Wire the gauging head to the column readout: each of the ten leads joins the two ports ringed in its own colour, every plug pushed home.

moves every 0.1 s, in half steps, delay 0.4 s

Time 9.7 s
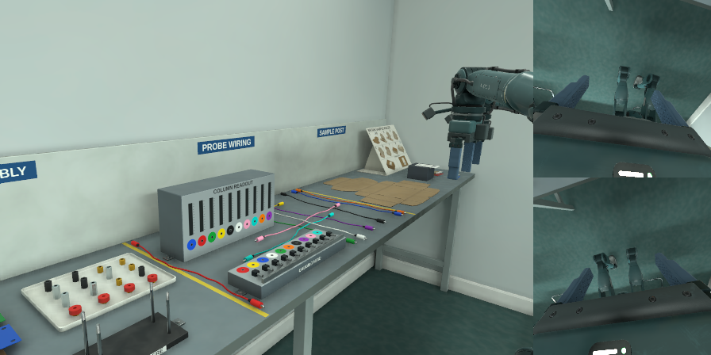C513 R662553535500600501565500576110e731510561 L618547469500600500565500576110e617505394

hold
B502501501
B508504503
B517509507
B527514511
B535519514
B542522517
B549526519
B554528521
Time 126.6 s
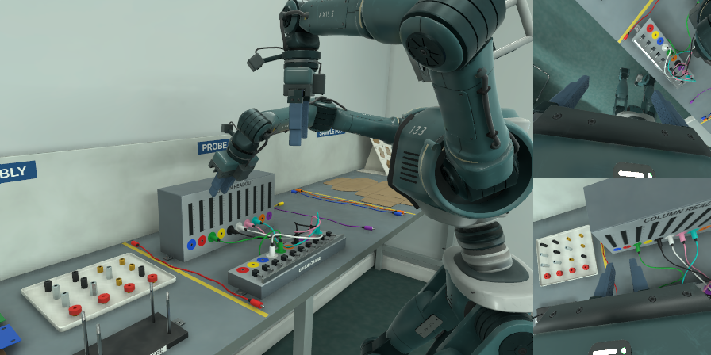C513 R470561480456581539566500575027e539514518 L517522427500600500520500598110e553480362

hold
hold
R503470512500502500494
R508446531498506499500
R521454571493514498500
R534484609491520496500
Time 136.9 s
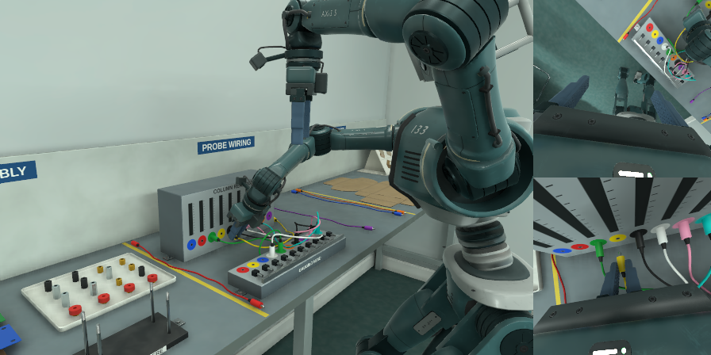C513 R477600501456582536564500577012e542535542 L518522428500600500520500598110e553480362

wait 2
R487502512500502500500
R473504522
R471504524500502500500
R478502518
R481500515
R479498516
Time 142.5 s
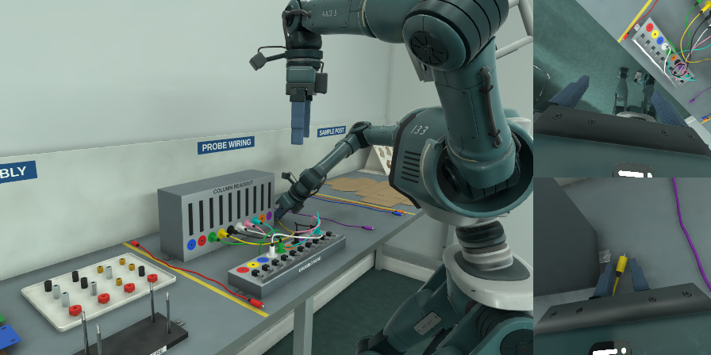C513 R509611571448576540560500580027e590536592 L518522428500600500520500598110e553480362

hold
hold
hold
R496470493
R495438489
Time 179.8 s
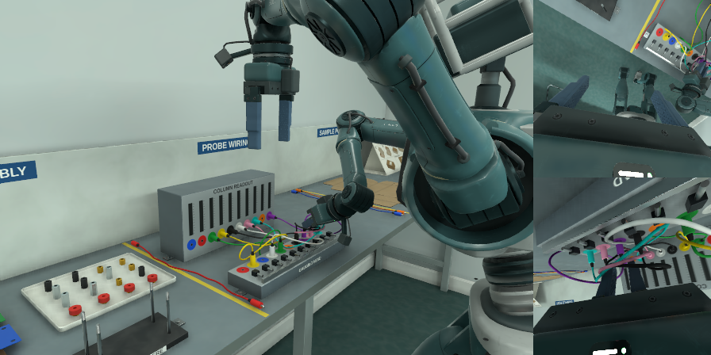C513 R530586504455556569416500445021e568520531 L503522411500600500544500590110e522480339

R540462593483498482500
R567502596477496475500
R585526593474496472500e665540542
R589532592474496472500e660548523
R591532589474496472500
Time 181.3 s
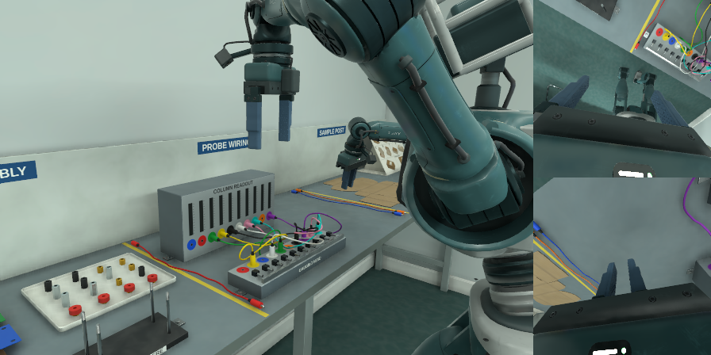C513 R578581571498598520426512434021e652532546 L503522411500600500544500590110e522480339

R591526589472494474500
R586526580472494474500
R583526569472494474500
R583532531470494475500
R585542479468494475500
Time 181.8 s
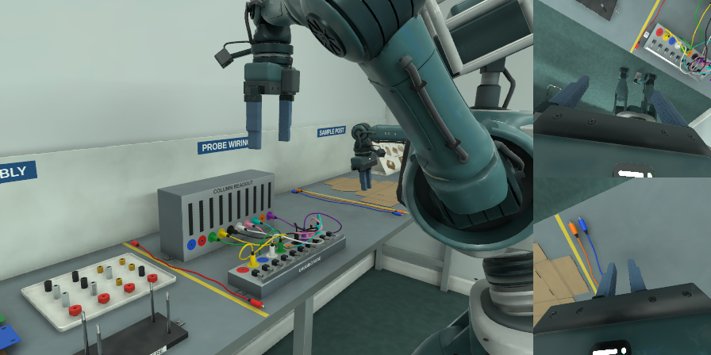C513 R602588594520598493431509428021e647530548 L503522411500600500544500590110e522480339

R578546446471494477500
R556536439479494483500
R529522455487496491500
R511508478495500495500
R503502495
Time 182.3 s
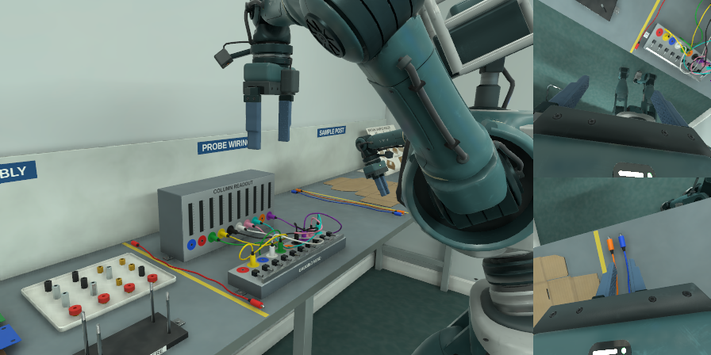C513 R624597596540586468436502423021e637530551 L503522411500600500544500590110e522480339

hold
hold
hold
hold
hold
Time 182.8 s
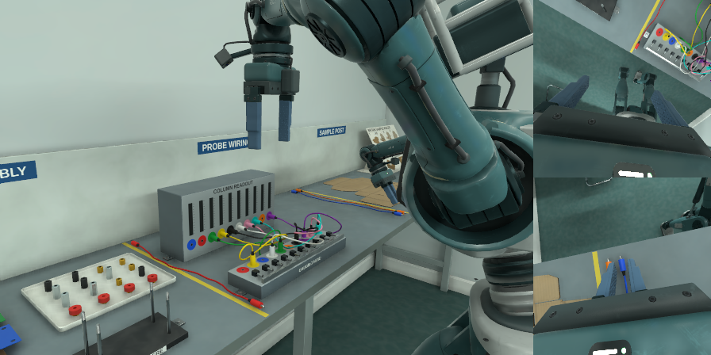C513 R628600590544582464437500422021e641531550 L503522411500600500544500590110e522480339

R504526501
R509550502
R509558502
R502546501
R500526500
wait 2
R500502500500500500479
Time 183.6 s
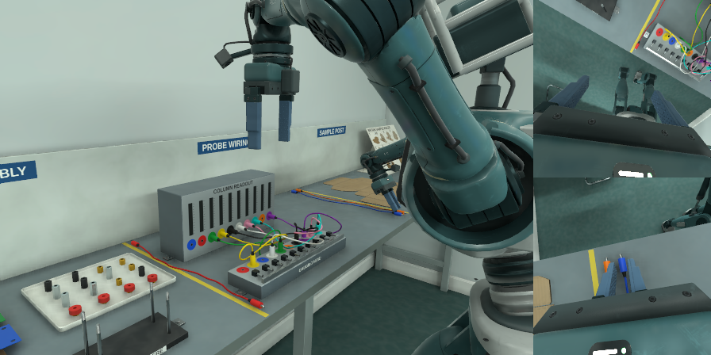C513 R629609591545582464437500422021e636533551 L503522411500600500544500590110e522480339

hold
hold
hold
hold
hold
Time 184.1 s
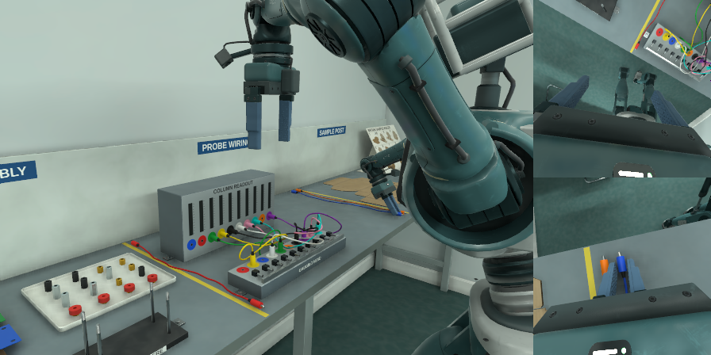C513 R629611590545582464437500422014e636533551 L503522411500600500544500590110e522480339

R498468501503500503500
R491434498506500507500
R474410495515500519500
R456400491525500531500
R444392490532500541500
R437386490535500544500
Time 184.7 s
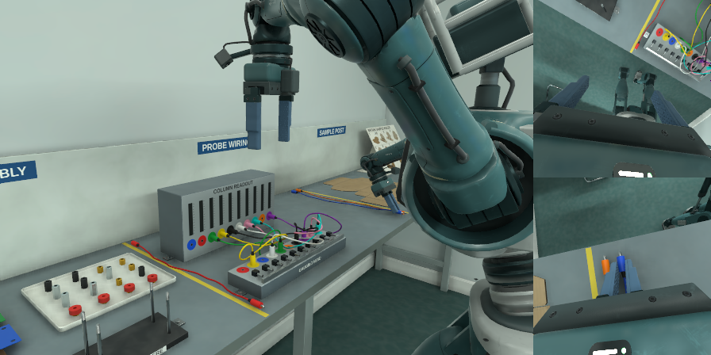C513 R628605591542584466437500422013e641532550 L503522411500600500544500590110e522480339

R435382491537500546500
R433380489538500548500
R433378489538500548500
R433376489538500548500
R433376489538500548500e505516495
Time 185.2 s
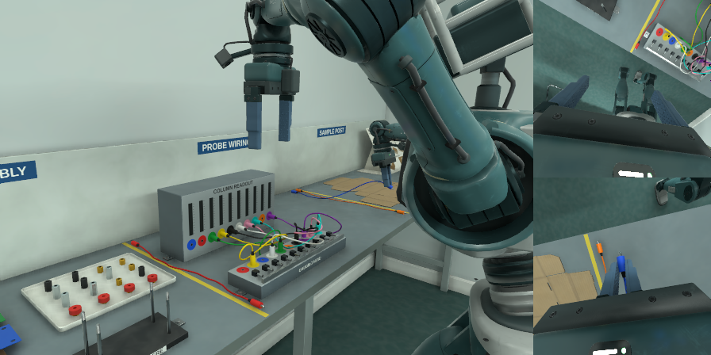C513 R614577588511599493437501422013e661535541 L503522411500600500544500590110e522480339

R433376489538500548500
R435376489537500546500
R436372486538500548500
R435374482537500546500
R432382473535500544500e486496510
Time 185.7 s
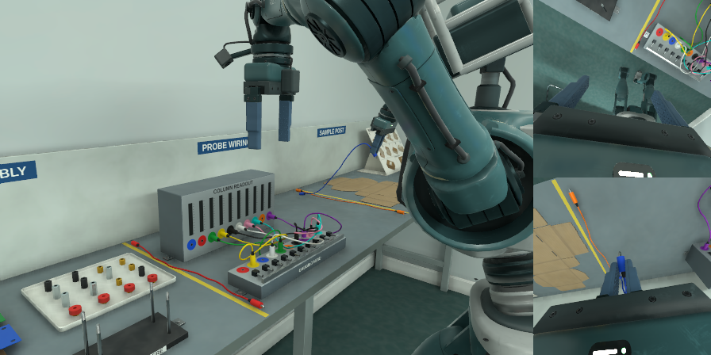C513 R597545586469591527436501423013e665539538 L503522411500600500544500590110e522480339

R429406445528498534500e481490513
R426436419519498524500e478482516
R427468400510500514500e470472519
R431492390
R436502385
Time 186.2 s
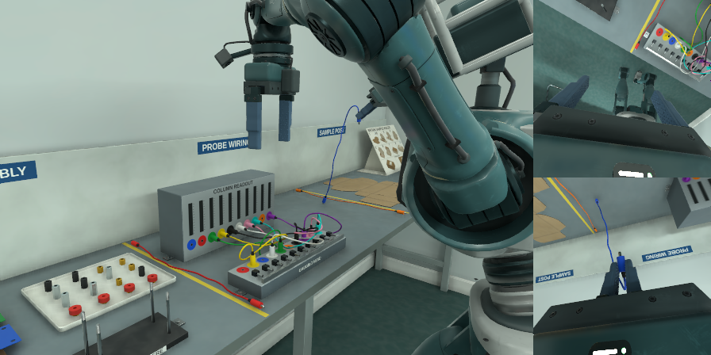C513 R580515579439560551436501423013e662537540 L503522411500600500544500590110e522480339

R437508384
R436506387
R436508387
R434514387
R433524390e391418503
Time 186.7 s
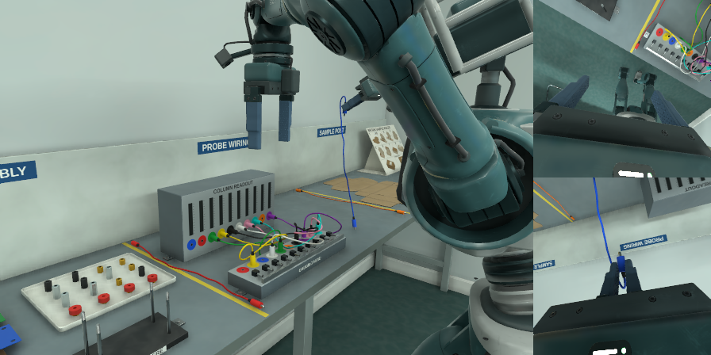C513 R562511550436554555436501423013e651526546 L503522411500600500544500590110e521480339

R431538399499500498500
R431552405
R431568413498500499500
R432578419498500499500e376468470
R433582423
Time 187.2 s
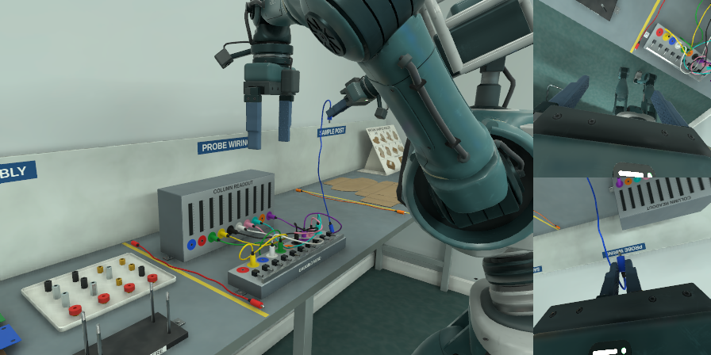C513 R544515522436554555436501423013e624506548 L503522411500600500544500590110e522480339

R433584423498500499500
R434584425e384490438
R432584425e389496429
R432582425499498498500e395510425
R431584423
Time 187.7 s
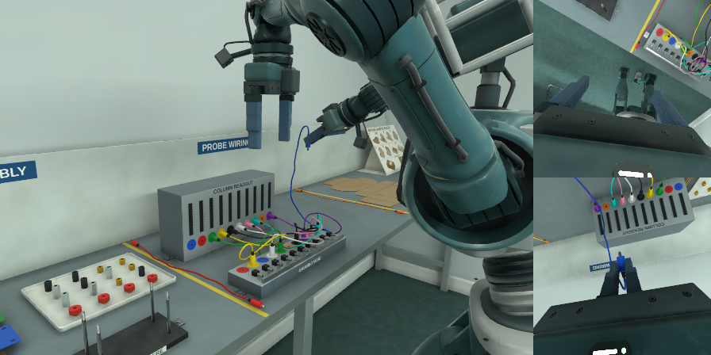C513 R526535500437555554435501424013e590499539 L503522411500600500544500590110e522480339

R432582425
R436584426498500499500
R446596440
R461608455
R479606477e467558463
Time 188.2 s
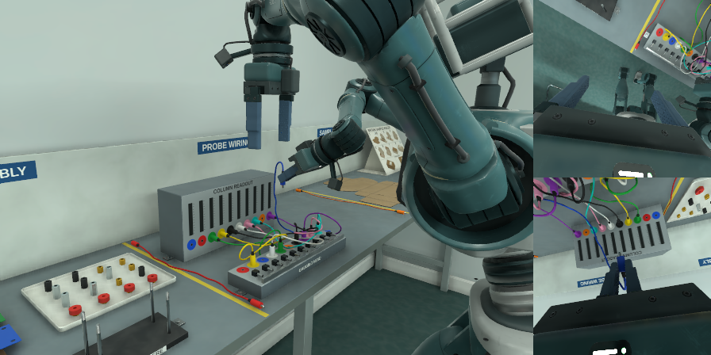C513 R508557480437556554436501423013e563504519 L503522411500600500544500590110e522480339

R494596493
R501578502
R501560502
R500534500
hold
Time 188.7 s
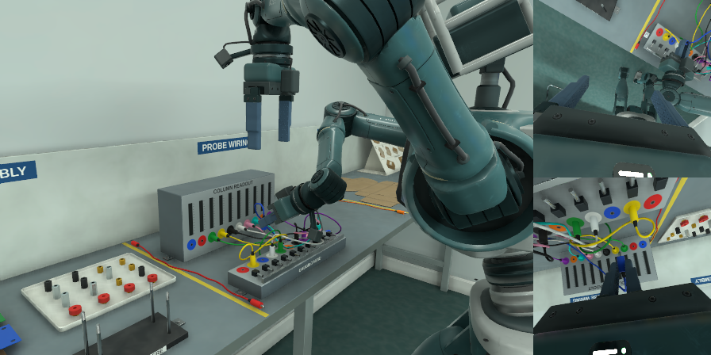C513 R499583470437557553436501423013e550519506 L503522411500600500544500590110e522481339

hold
hold
hold
hold
hold
hold
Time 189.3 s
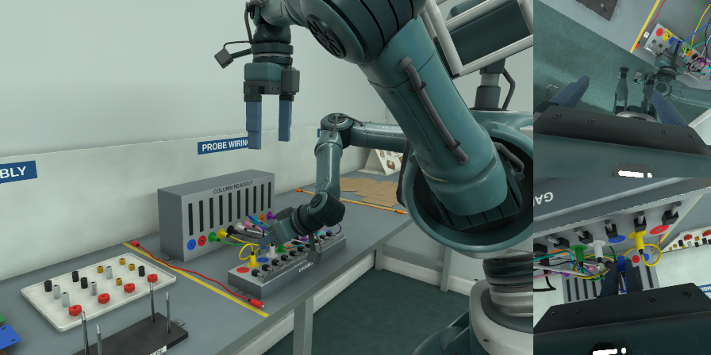C513 R499591470437557553436501423013e549525505 L503522411500600500544500590110e522480339

R497520503
R495538505501500502500
R497542503
R501534502
R502530499
R502536499
R500530500
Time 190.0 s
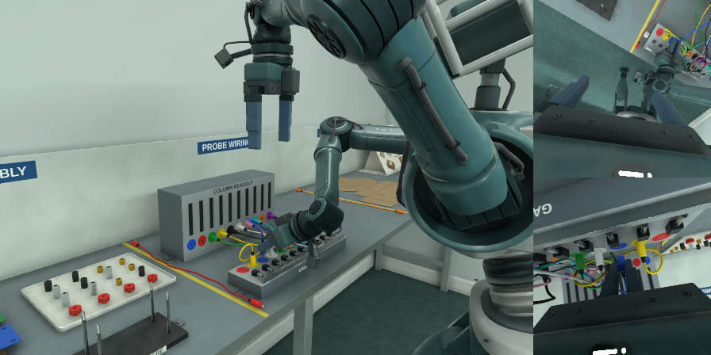C513 R498597471437556553436501423013e549528505 L503522411500600500544500590110e522480339

hold
R499520502496498495500
hold
hold
R500512500
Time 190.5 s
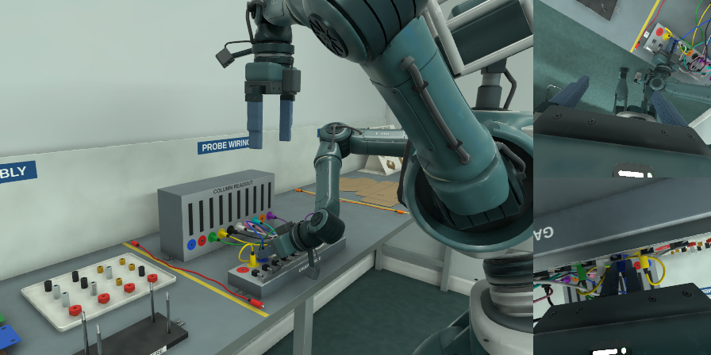C513 R499600471436554554436500424013e548531503 L504522411500600500544500590110e522480339

R500504500496500495514
R500502500
hold
hold
R503494497
R517476487
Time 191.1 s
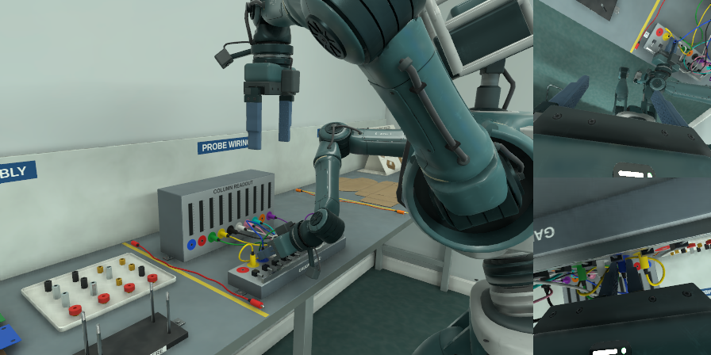C513 R499600471436555554436500423024e548531504 L503522411500600500544500590110e522481339

R531452475501498498495e498468492
R532424473501496489500e502446501
R524406483501494481500e511432511
R519392503502492468500
R523392523502486456500
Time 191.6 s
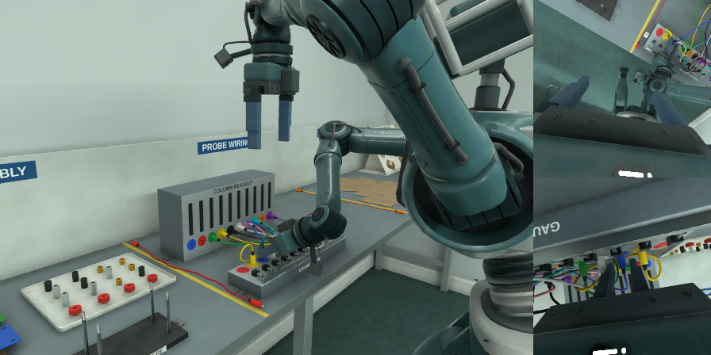C513 R502595468437556553436501423027e548528504 L503522411500600500544500590110e522480339

R539422558501480444500
R556460592499474436500
R567490610495470435500
R571500615493468436500
R573504615489468437500
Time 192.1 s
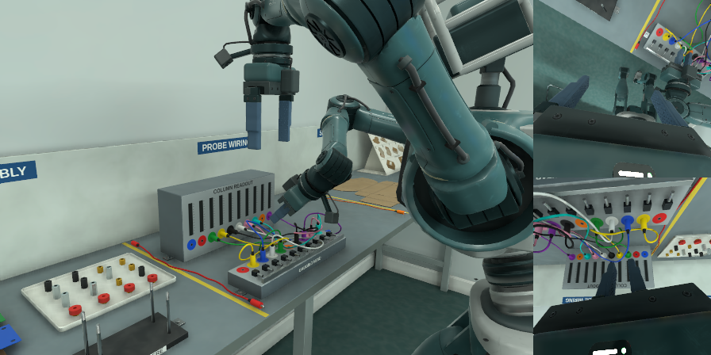C513 R509570472453574548448521417022e557510514 L503522411500600500544500590110e522480339

R572504613487466437500
R572502613484464440500
R573502615480464441500e580516544
R572502613476464442500e569514533
R570506612474464443500e553506521
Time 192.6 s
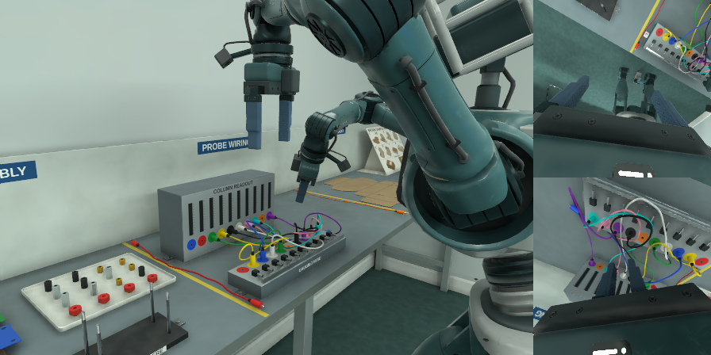C513 R527569501490594533490532406022e582511539 L503522411500600500544500590110e522480339

R561538595471464448500e530514512
R549574572473468453500e504530507
R529608540477476463500e475546501
R512618513482482474500
R504602499487488483500
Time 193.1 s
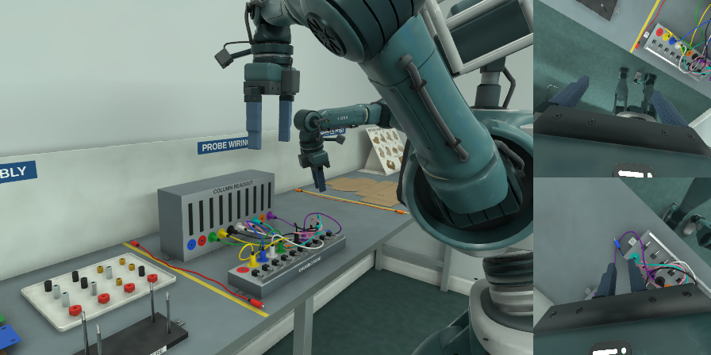C513 R546572529531594515531504405022e598514548 L504522411500600500544500590110e522480339

R501576498491492490500
R499542498
R500514500500498500500
hold
hold
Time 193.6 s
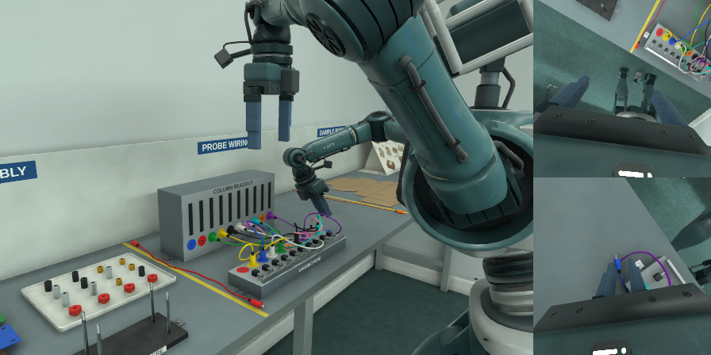C513 R550598534551586506543480412022e591526547 L503522411500600500544500590110e522480339

hold
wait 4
R500522506500498500500
R499544513
R499550511499498498500
R500540506
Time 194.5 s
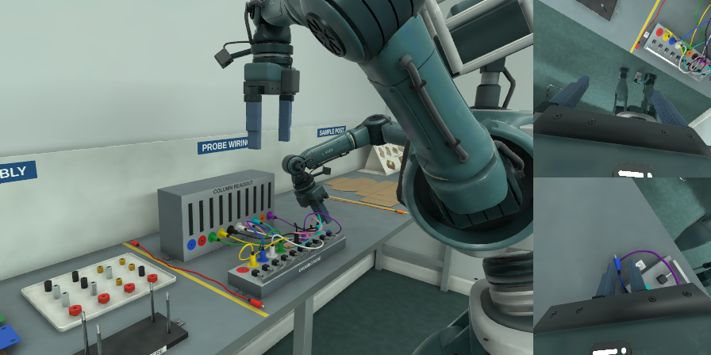C513 R550600534551586507544480412022e591527547 L503522411500600500544500590110e522480339

R499524502
hold
R500502500
R502500499500500500479
hold
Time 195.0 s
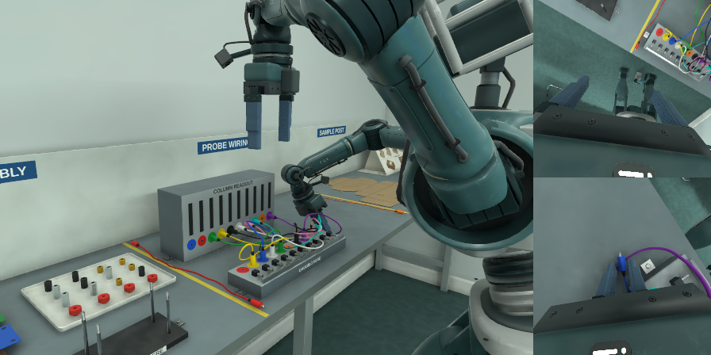C513 R550609536552585507545480413022e589532546 L503522411500600500544500590110e522480339

hold
hold
hold
hold
R494468491
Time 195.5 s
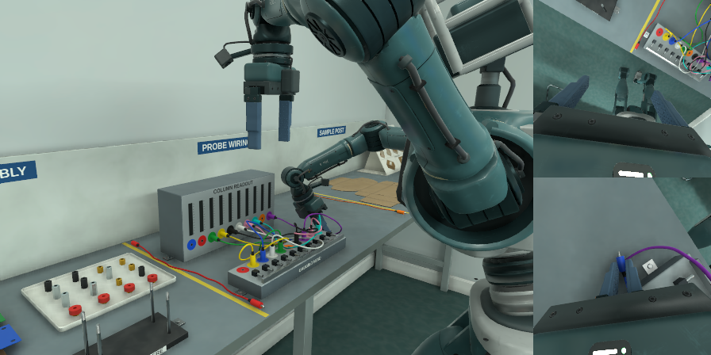C513 R550610536552585507545480413013e589532546 L503522411500600500544500590110e522480339

R489434484
R490400486
R494386493500498500500e515442502
R490376494498496501500e509426495
R480378487495490504500e498414484
R447404467491474511500e476428473
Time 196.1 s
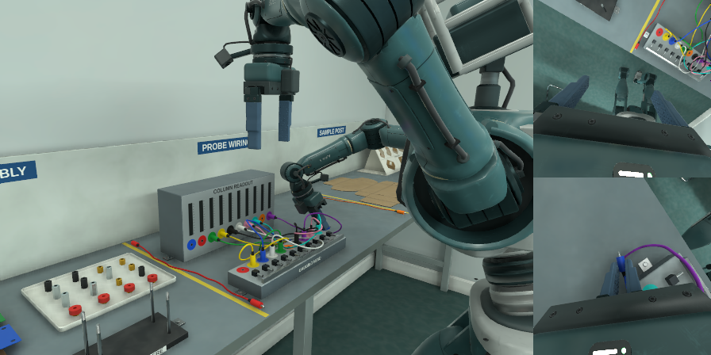C513 R549601534552585507545480413013e589527546 L503522411500600500544500590110e522480339

R417438446484456517500e451454464
R394472431483442521500e436486462
R384490426483438523500e430498457
R382500424485436523500e429502451
R380500425490434523500e429500445
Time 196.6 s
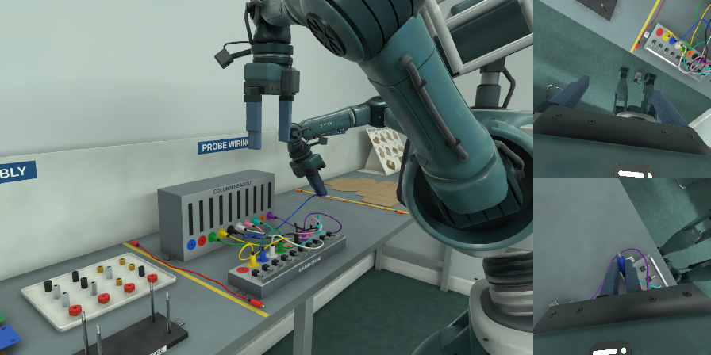C513 R541572529545589509558479421013e586509541 L504522411500600500544500590110e522480339

R382500424494434522500e434502441
R380498423498432521500
R380500425501432520500
R380498425503432520500
R380498425507432519500
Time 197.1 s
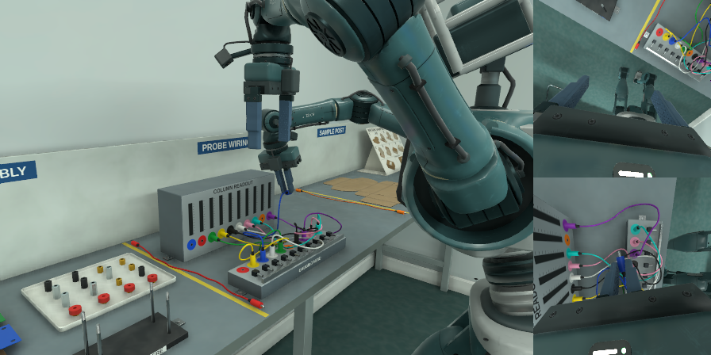C513 R511570510520597517594486468013e567509527 L503522411500600500544500590110e522480339

R383498426513432519500
R385512428517430518500
R395536435521432517500
R424576458521442515500
R460606484518454512500
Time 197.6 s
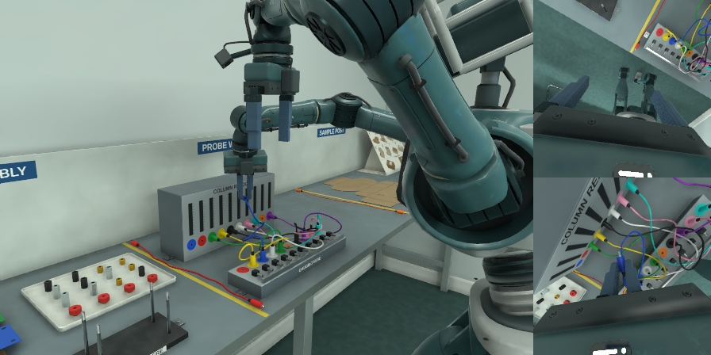C513 R480569490492597523596501528013e551512506 L503522411500600500544500590110e522480339

R484610500512468507500
R493594504509480504500
R495574505505490503500
R495558505
R495534505501498502500
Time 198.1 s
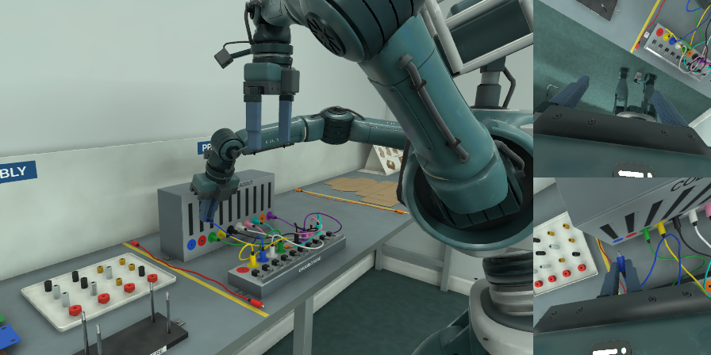C513 R461585479468590529569502572013e546524495 L503522411500600500544500590110e522480339

R498514501
hold
hold
hold
hold
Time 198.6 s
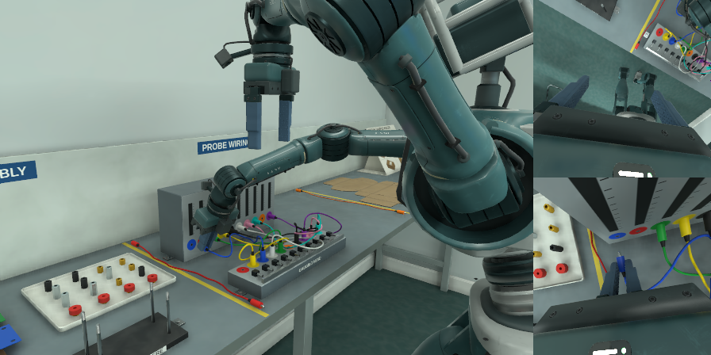C513 R460600480464589529564500577013e545531494 L503522411500600500544500590110e521480339

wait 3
Re502510499
Re502524508
R499500498e505542511
Re504544507
Re505536505
Re504538501
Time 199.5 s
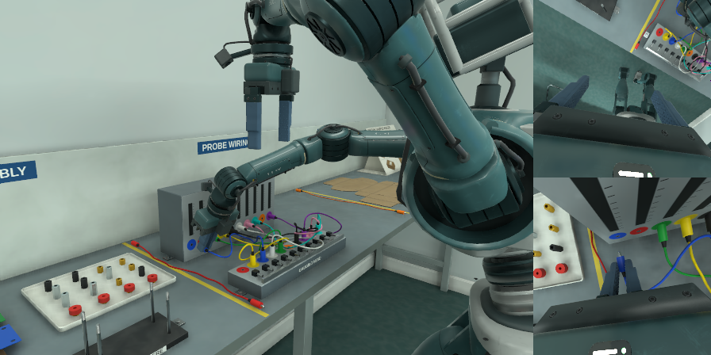C513 R460600480464589530564500577013e545533495 L503522411500600500544500590110e521480339

R498500501e505544496
Re507542494
R498500501e506536492
R489500511497500497500
R475502523496502493500
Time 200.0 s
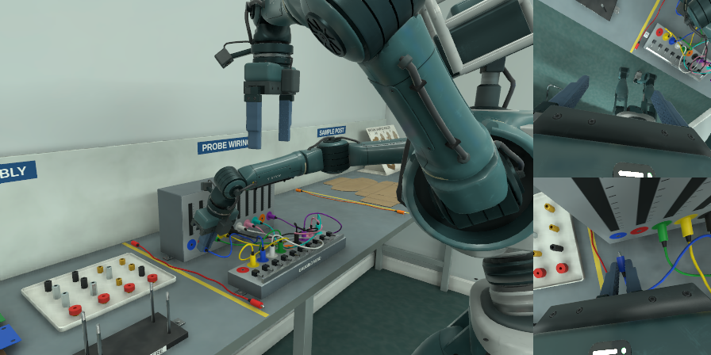C513 R460600480465589530564500577013e547544496 L503522411500600500544500590110e522480339

R471502524496502495500
R478500518
R480498518
R481502515499500498500
R486520516501498496500e493482442
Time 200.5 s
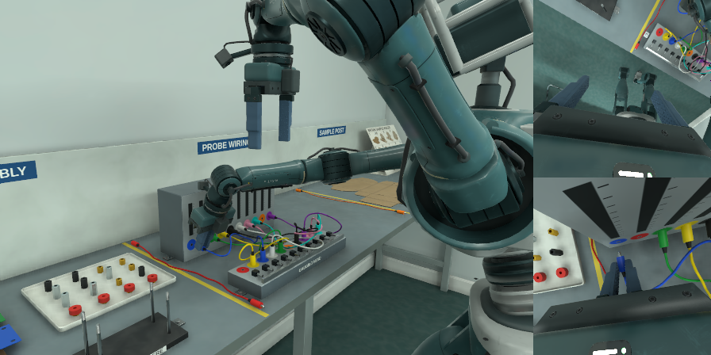C513 R457601483468591528565499576013e546546489 L503522411500600500544500590110e521480339

R482516526502500501500e493480444
R475492530503502510500e497486451
R475476523e502488468
Re500492492
hold
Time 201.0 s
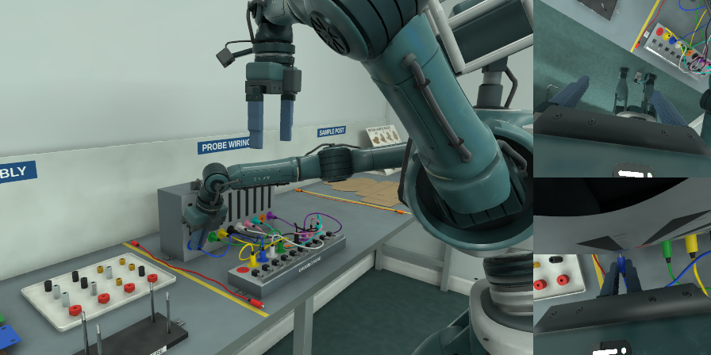C513 R455603485472593526564498577013e544542477 L504522410500600500544500590110e522480339

hold
hold
hold
hold
hold
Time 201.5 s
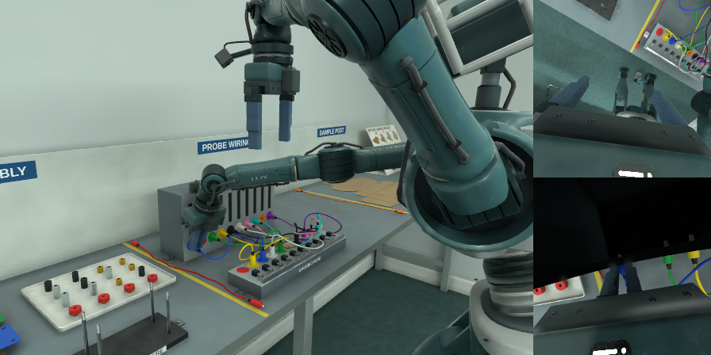C513 R454603486472593525565500576013e543541472 L504522411500600500544500590110e522480339

hold
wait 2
R491496506e501502535
R499500502504500505510
R501500502503500503507
hold
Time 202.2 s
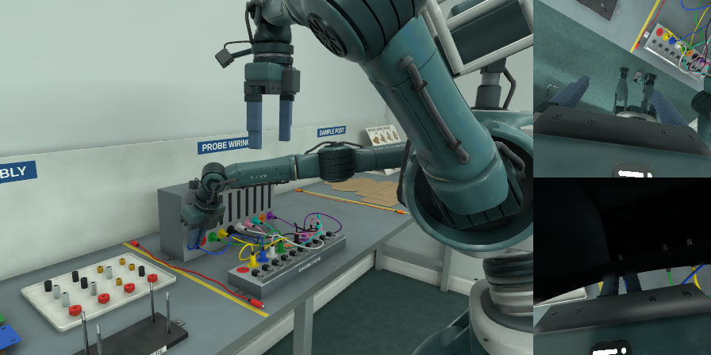C513 R453601487470592526565500576013e543541472 L504522411500600500544500590110e522480339

hold
R501502498
R512504491
R524506481
R529508476
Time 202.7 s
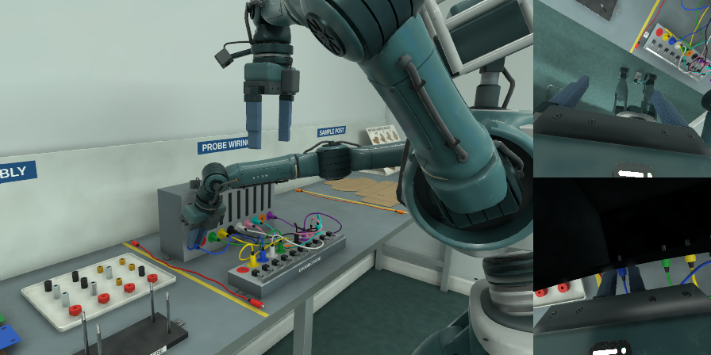C513 R453601487469591527565499576020e544542481 L503522411500600500544500590110e521480339

R529508478
R519504487
hold
hold
R499500498500500500480
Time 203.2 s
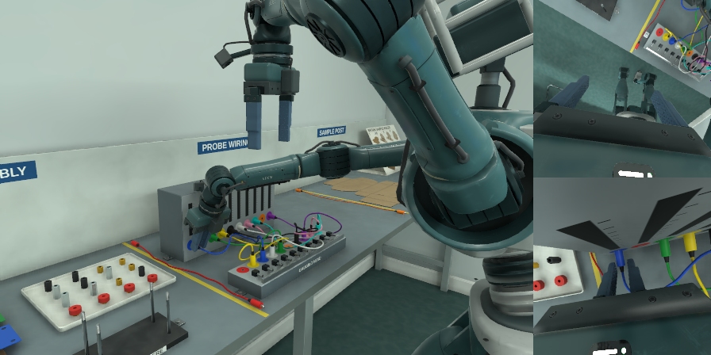C513 R457602483468591528565500576020e545543491 L503522411500600500544500590110e522480339

R499500498
hold
hold
hold
hold
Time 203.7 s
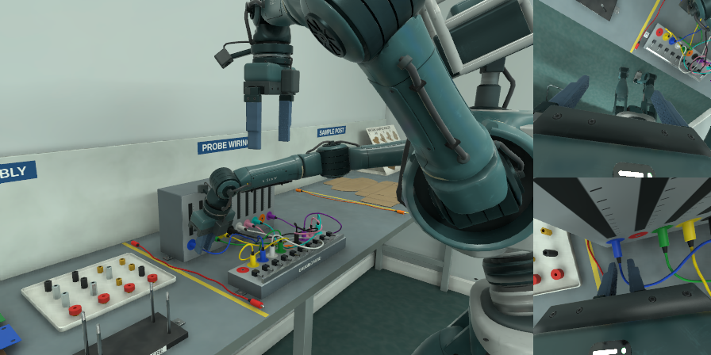C513 R459603482469591528565500576010e546543493 L503522411500600500544500590110e522480339

R495500505
R490500509
R485500512
R481500515
hold
hold
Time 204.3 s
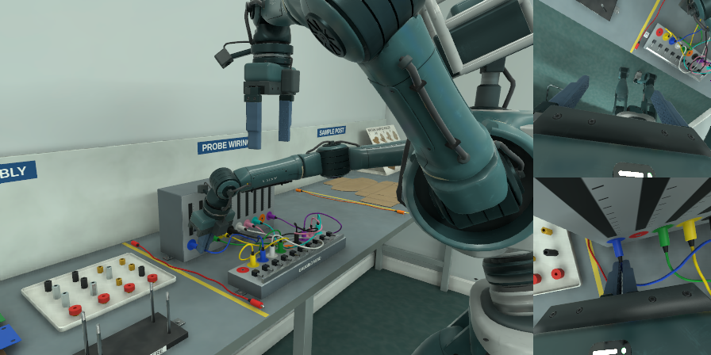C513 R459603482469591527565500576005e546543492 L504522411500600500544500590110e522480339

R484500519
hold
hold
R479500522
R476498525
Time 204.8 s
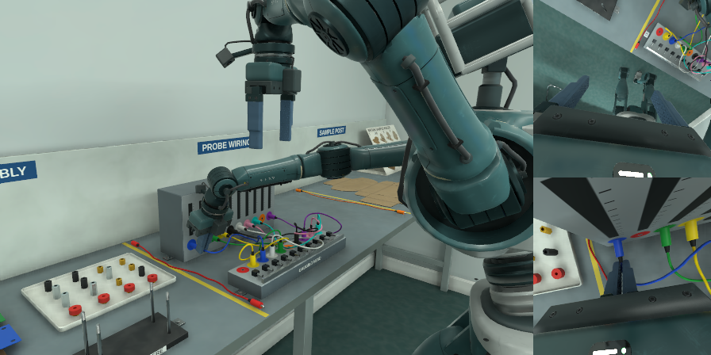C513 R458603481471592526565499576005e545543489 L504522411500600500544500590110e522480339

R474498528
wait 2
R471500531
R466498534
hold
R471498529
